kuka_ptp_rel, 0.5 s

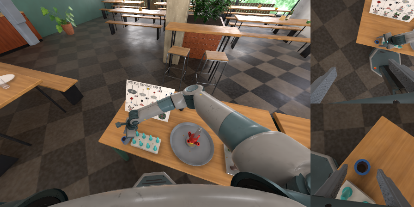R joints 69 2 -113 91 -112 45 -1, 439 192 79, -7 40 -91, 99 15 -1, 72. L joints -9 138 32 102 140 -94 32, 447 359 723, 0 0 -100, 0 -100 0, 128. Torso joints 880. Base. Camera 132 -3 821, 64 -5 -77, -7 -100 0

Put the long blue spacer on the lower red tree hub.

R: PTP_REL {A1 -2.32, A2 -1.65, A3 -0.45, A4 -3.94, A5 -0.23, A6 -1.10, A7 -1.72}
L: PTP_REL {A1 -0.01, A2 0.08, A3 0.04, A4 0.03, A5 0.04, A6 0.03, A7 0.06}
